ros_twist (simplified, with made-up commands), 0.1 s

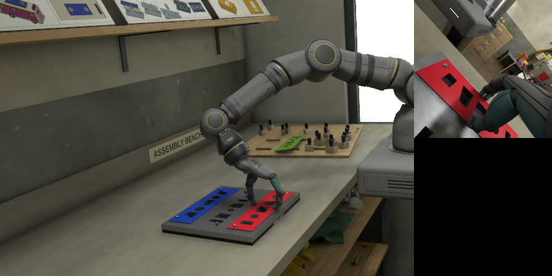R 345 346 35, -1 1 -100, -100 0 1, 45, tips 12 11 104, 18 68 105, 3 70 105. Base. Camera -129 1319 433, 52 -83 -21, -85 -51 -10

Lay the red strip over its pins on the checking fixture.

twist: {linear: {x: 0.006, y: -0.003, z: -0.006}, angular: {x: 0.00, y: 0.00, z: 0.00}}
gripper: {position: 0.030}
thumb: {thumb_x: -0.002, thumb_y: -0.087, thumb_z: 0.013}
index: {index_x: -0.001, index_y: 0.051, index_z: 0.008}
middle: {middle_x: -0.002, middle_y: 0.037, middle_z: 0.005}
cmd_vel: {linear: {x: 0.000, y: 0.000}, angular: {z: 0.00}}
